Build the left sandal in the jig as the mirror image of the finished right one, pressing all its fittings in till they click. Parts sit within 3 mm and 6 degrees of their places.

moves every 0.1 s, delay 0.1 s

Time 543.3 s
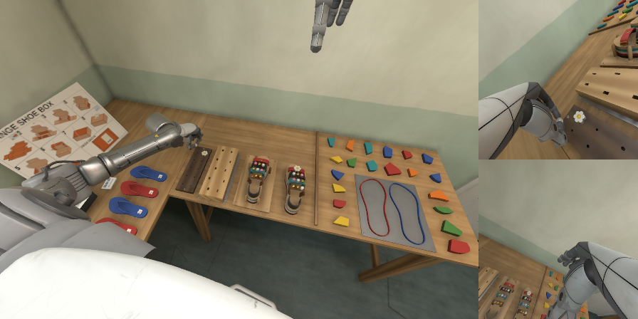C552 R535536351500600500542500591103t509490633i525612635m507613635r489613631e601502290 L450671411503600505438506421000t518460622i519437623m507453572r489457564e389607314 E524552

L518459485
L531473476t500493498m500500497r500499498
L541487468
L545495465t500493497m500499498r500499499
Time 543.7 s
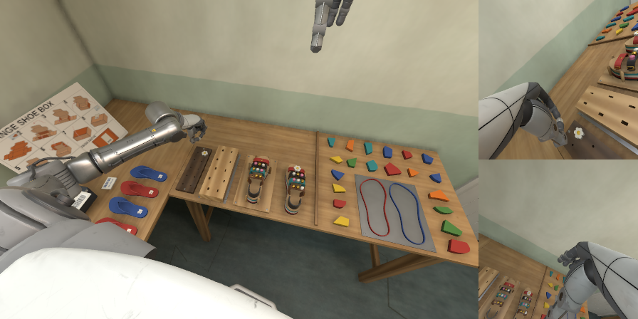C552 R535536351500600500542500591103t509490633i525612635m507613635r489613631e601502290 L462659402503600505438506421000t518460622i519437623m507453569r489455562e387607312 E524552

L546498465
L546499464
L546499464500501499500t500493498m500499499r499498499
L546500464
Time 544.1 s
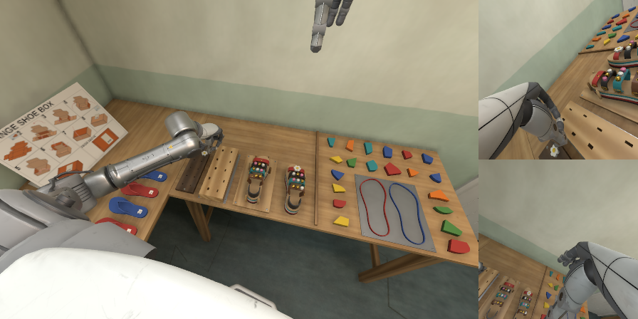C552 R535536351500600500542500591103t509490633i525612635m507613635r489613631e600502290 L480659388504600505438506422000t518460622i519437623m507452568r489454561e395617309 E524552

L545500465
L545499465
L546499464
L546499464
